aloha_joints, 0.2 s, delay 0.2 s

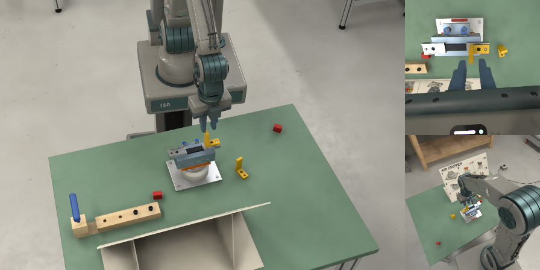R joints 1 6 6 124 -1 50 -6, 426 27 210, 0 0 -100, -19 98 0, 20. Torso joints 505. Base. Camera 1357 -195 1292, -63 14 -76, 19 98 3
[0.017, 0.101, 0.098, 2.171, -0.016, 0.872, -0.101, 0.18, 0.505, 0.000, 0.000, 0.000]

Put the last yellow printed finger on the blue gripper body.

[0.015, 0.114, 0.162, 2.150, -0.028, 0.881, -0.579, 0.18, 0.505, 0.000, 0.000, 0.000]
